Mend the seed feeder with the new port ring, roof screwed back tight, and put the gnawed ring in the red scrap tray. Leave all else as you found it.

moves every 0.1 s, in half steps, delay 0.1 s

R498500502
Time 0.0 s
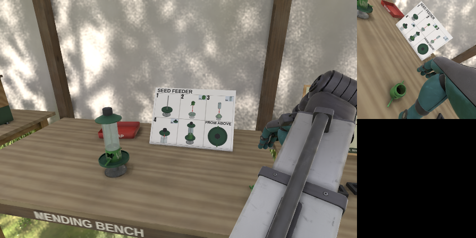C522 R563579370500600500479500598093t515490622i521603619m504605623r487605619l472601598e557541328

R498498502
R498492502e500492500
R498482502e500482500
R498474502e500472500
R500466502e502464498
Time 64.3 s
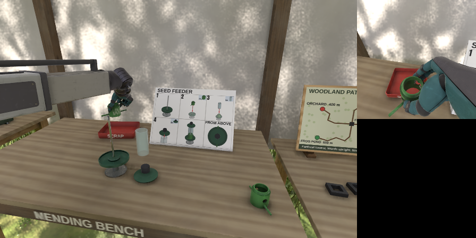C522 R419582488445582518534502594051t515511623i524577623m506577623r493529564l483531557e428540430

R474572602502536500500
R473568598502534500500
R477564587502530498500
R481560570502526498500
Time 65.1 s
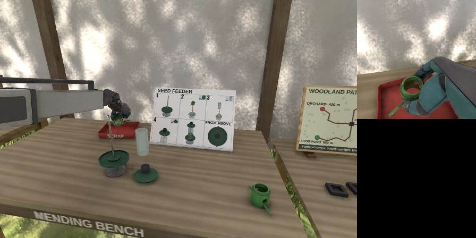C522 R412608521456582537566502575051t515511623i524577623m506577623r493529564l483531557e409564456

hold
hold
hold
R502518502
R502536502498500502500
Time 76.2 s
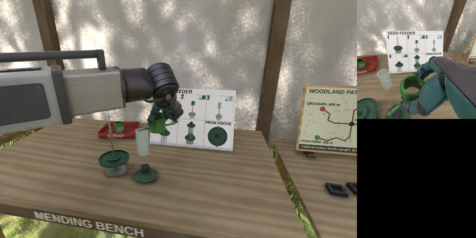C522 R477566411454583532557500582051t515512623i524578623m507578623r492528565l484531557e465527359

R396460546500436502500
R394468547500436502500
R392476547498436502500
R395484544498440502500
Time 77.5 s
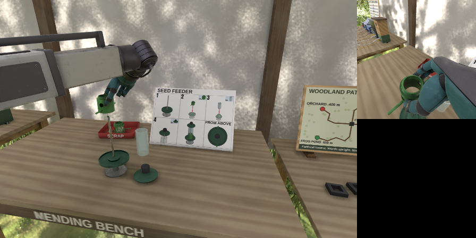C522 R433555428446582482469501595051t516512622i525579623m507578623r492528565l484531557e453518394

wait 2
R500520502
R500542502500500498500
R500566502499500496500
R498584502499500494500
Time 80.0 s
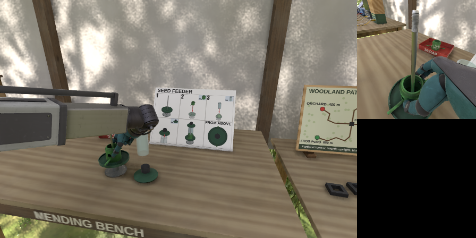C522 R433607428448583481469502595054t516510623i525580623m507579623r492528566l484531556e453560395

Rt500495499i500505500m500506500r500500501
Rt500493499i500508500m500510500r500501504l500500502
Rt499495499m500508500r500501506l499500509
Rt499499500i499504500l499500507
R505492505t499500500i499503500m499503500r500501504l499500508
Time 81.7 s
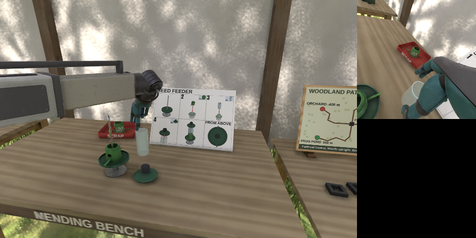C522 R451589455485599493465501594077t515502622i524593622m506593623r491532579l482532570e455538415

R509510531509498484500
R503514514504500491500
hold
hold
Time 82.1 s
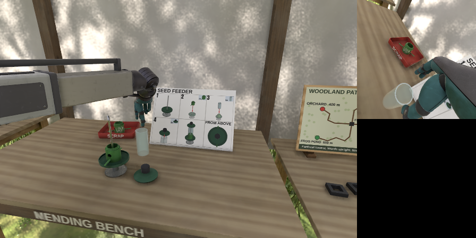C522 R455590463500600500464500593077t515502622i524593622m506593623r491532579l482532570e452538419

hold
hold
R498516500
R496532501
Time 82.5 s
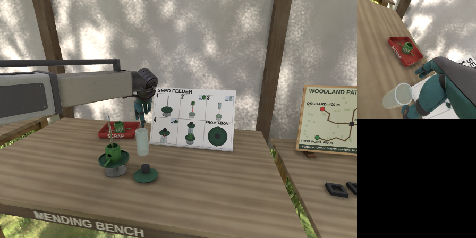C522 R455590463500600500464500593077t515502622i524593622m506593623r491531579l482532570e452538419

R497542503
R498546502
R498546500
R500540500t500502500i500498500m500499500
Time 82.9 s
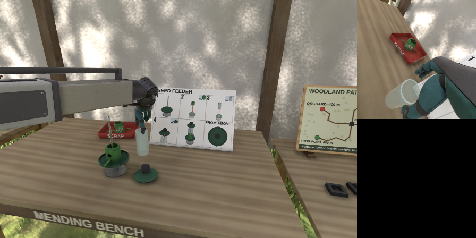C522 R454599463500600500464500593077t515502622i524593622m506593623r491531579l482532570e452545419

R498536500t500505500i500495501m500495500
R498528502t500508500i500492501m500492500
R498516502t500511500i500490501m500490500
Rt500510500i500489500m500489500
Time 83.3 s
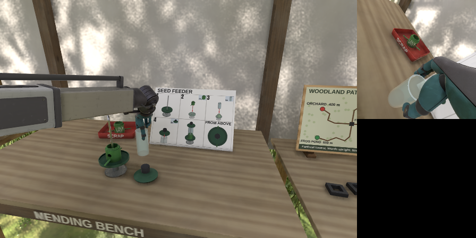C522 R454606463500600500464500593065t515507622i523587623m506588623r491531579l482532570e452552419

Ri500490500m500489500
Rt500505500i500492500m500489500
Rt500495500i500502500m500499500
Rt500504499i499500500m500498499r500499498l501500499
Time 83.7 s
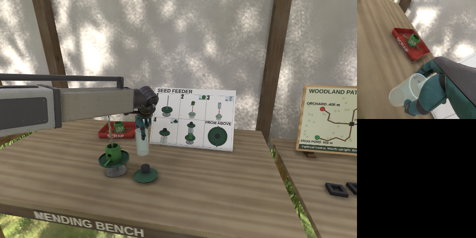C522 R454606463500600500464500593051t515512622i524578623m506577624r491531579l482532570e452553419

Rt501513498i499497499m500496498r500499496l501500497
Rt501517497i499492499m500491497l502499496
R498496500t500514498m500490497r500499496l502499496
R498482500t500516497i500487499m500486497r500499496l502500496
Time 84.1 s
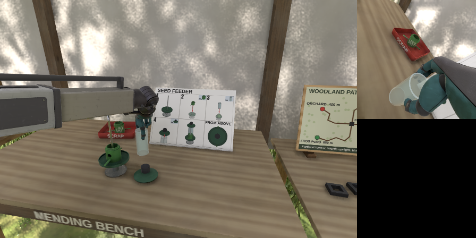C522 R454606463500600500464500593049t516514622i523579623m506578623r491531575l483531566e452552419

R498464498r500499496l501499496
R494446493t500517497i499489499r500499496l501499496
R488432484500498500500t500518496r500499496l500499496
R479416472r500499496
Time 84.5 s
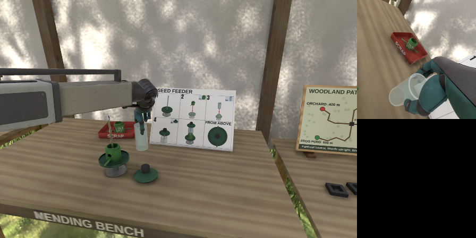C522 R453597462500600500464500593049t516513622i524577623m506576623r491529572l484530562e451546418

R473404461r500499496l500500498
R469398456r500499496l501501498
R469398456
R469396456r500500496l500501499
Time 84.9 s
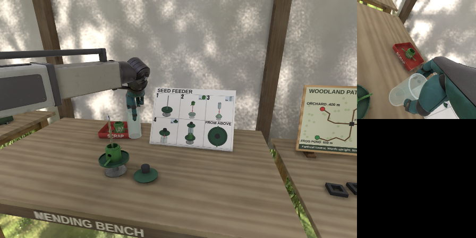C522 R448577453500600500464500593049t516513622i524577623m506576623r492528568l484530558e446529410

R469396456498498500500
R469396456
R469398456
R472406457r500501497
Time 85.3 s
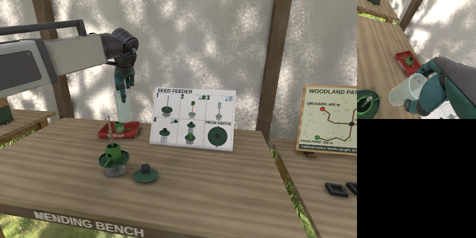C522 R441554443501600500463500593049t516513622i524577623m506576623r492528566l483531557e440511401

R472418459
R470448458498498500500
R467476456
R473498463
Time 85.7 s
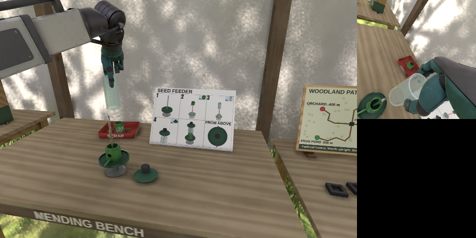C522 R435540433501600500462501593049t516513622i524577623m506576623r492529564l483531557e434497392

R482510473
R491510486
hold
R498500502
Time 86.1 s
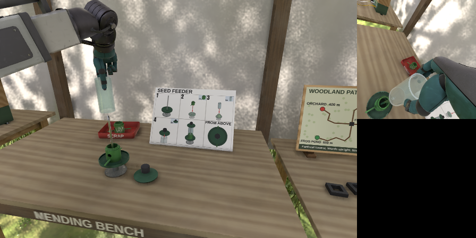C522 R432541427501600499462501593049t516513622i524577623m506576623r492529564l483531557e430498385

hold
R498504502
R500518502
R500534500
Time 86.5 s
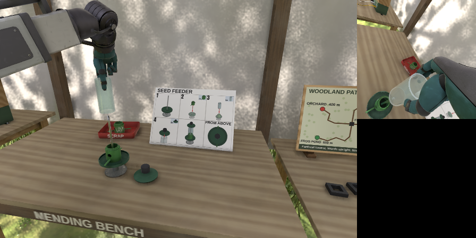C522 R432542427500600499462501593049t516513622i524577623m506576623r492529564l483531557e430498385

R500552500498500500500
R500570500
R500586500
R498594502
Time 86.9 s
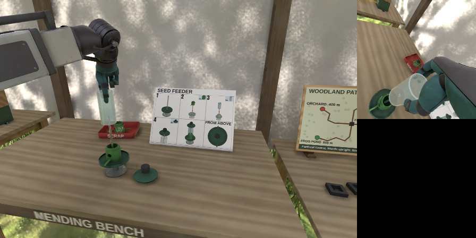C522 R432554427500600498462501593049t516513622i524577623m506576623r492529564l483531557e430507385

R498590502500500498500
R498578502
R498558502
R498538502
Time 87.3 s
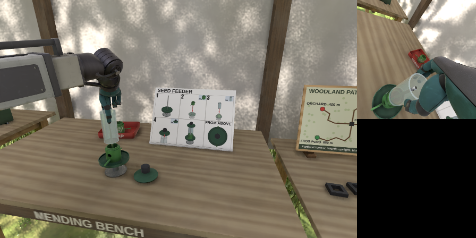C522 R432573427500600498462502593049t516513622i524577623m506576623r492529564l483531557e430522385

R498518500
hold
hold
hold
R500506502
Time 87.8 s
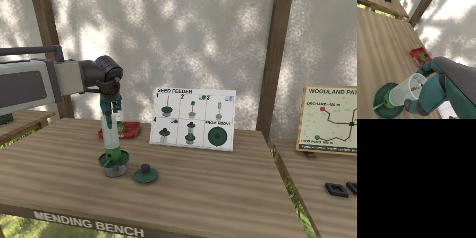C522 R432576427500600498462502593049t516513622i524577623m506576623r492529564l483531557e429527385

R500512502
R500512502
R500512502
hold
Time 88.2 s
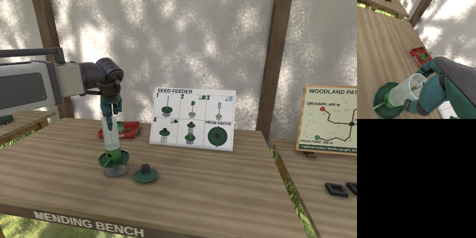C522 R432578427500600498462502593049t516513622i524577623m506576623r492529564l483531557e430528385

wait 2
R498502502t500514497i499493499m500491498r500500499
Rt500505500i500498500m500497500l501500500
Rt500499500i500501500m500501500r499500500l500500499
Rr499500500l499500500
Rt500499500i500501500m500501500r500500499l500500501
Ri500501500m500501500r501500500l500500501
Rt500497500i500503500m500503500
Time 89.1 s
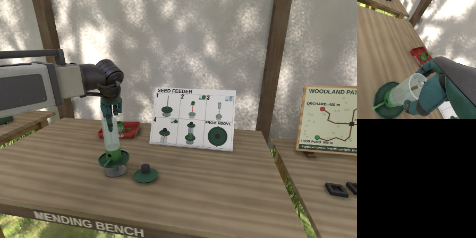C522 R432579427501600498462502593053t516511623i524579623m506579623r492529565l482531556e430529385

Rt500494499i500507500m500509499r500500503l500500502
Rt500494499i500507500m500508500r499501506l500500508
Rt499498500l501499508
R498496502t499501500l500500506
R498480502t500502500i500501500r500501503
